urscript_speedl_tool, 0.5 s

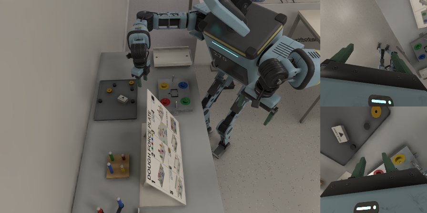R -102 899 913, 2 100 0, 49 -2 87, 48. L 357 719 556, 0 100 0, -66 0 75, 110. Base. Camera 1006, -1 77 63, 100 1 0

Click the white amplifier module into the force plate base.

speedl(in_tool([0.126, -0.163, 0.039, 0.00, 0.00, 0.05]), a=5) # right
rq_move(144) # right
speedl(in_tool([0.000, 0.000, 0.000, 0.00, 0.00, 0.00]), a=5) # left
rq_move(0) # left
set_base([0.000, 0.000, 0.000])
